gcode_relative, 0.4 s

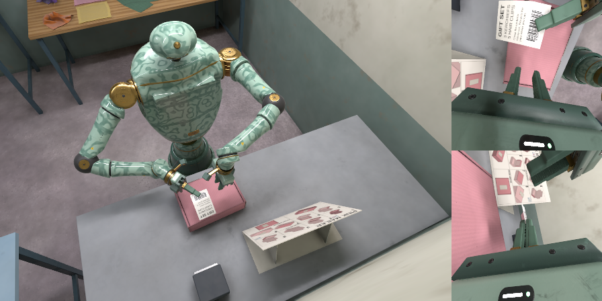R 467 -113 984, 84 53 -12, 16 -2 99, 0. L 480 -17 1022, -1 -18 -98, -100 3 0, 25. Base. Camera 935 -220 2039, -49 25 -84, 44 90 1

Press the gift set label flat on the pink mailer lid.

T1 G91 G1 X-36.6 Y20.0 Z-4.9 A0.0 B0.4 C0.5 S2.3
